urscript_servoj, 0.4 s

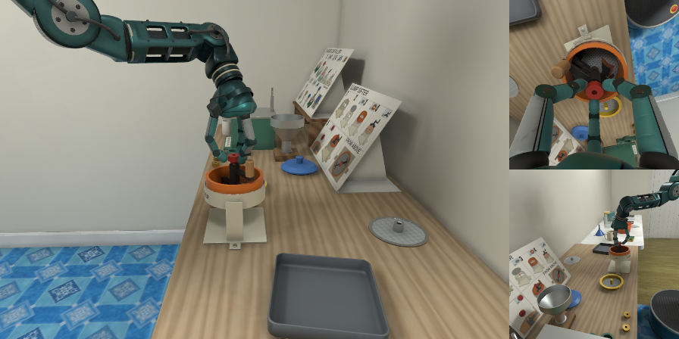R joints -32 32 57 -40 -85 -93, 525 201 178, 1 1 -100, -62 78 0, 31, tips 0 -24 152, 21 12 152, -20 12 152. Torso joints 844. Base. Camera 536 -489 412, 4 93 -36, 100 -5 0
servoj([-0.5664, 0.5644, 0.9887, -0.6933, -1.4793, -1.6316])
rq_move(202)
set_thumb([0.000, -0.024, 0.152])
set_index([0.021, 0.012, 0.152])
set_middle([-0.020, 0.012, 0.152])
set_torso([0.844])
set_base([0.000, 0.000, 0.0000])

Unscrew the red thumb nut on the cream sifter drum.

servoj([-0.5644, 0.7064, 0.7200, -0.6697, -1.6452, -1.2479])
rq_move(232)
set_thumb([0.000, -0.012, 0.148])
set_index([0.008, 0.004, 0.146])
set_middle([-0.008, 0.004, 0.146])
